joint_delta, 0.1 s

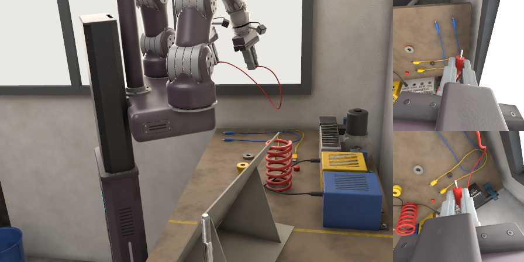R joints -54 27 27 67 -15 52 -62, 394 193 1091, 25 0 -97, 79 58 21, 13. L joints 41 -7 23 129 22 26 77, 298 348 1090, 25 0 -97, 66 74 17, 13. Torso joints 785. Base. Camera -233 -1297 1450, 24 91 -35, 96 -28 -7

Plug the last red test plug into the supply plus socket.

R499497500499495504504487 L500502495498495506505488 B500500500
